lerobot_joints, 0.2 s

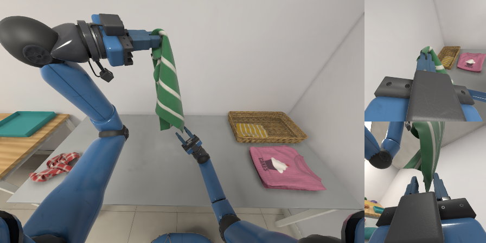R joints -13 10 85 148 -69 -158, 530 2 1155, 17 55 81, 49 -77 41, 38. L joints 8 71 129 63 -102 -16, 493 75 1546, 60 -80 -6, -69 -47 -55, 3. Torso joints 668. Base. Head 0 42. Camera 114 0 1600, 74 0 -67, 0 -100 0
{"right_j1.pos": -13.0, "right_j2.pos": 10.5, "right_j3.pos": 84.7, "right_j4.pos": 147.5, "right_j5.pos": -68.5, "right_j6.pos": -158.3, "right_grip.pos": 41, "left_j1.pos": 7.7, "left_j2.pos": 70.8, "left_j3.pos": 128.8, "left_j4.pos": 63.4, "left_j5.pos": -102.4, "left_j6.pos": -15.7, "left_grip.pos": 3, "t1.pos": 667.6, "forward.pos": 0.0, "left.pos": 0.0, "turn_left.pos": 0.0, "pan.pos": 0.0, "tilt.pos": 42.0}

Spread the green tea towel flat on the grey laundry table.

{"right_j1.pos": -12.7, "right_j2.pos": 11.7, "right_j3.pos": 81.7, "right_j4.pos": 147.8, "right_j5.pos": -70.2, "right_j6.pos": -159.2, "right_grip.pos": 41, "left_j1.pos": 7.7, "left_j2.pos": 70.8, "left_j3.pos": 128.8, "left_j4.pos": 63.5, "left_j5.pos": -102.3, "left_j6.pos": -15.7, "left_grip.pos": 0, "t1.pos": 667.6, "forward.pos": 0.0, "left.pos": -0.1, "turn_left.pos": 0.0, "pan.pos": 0.0, "tilt.pos": 42.2}
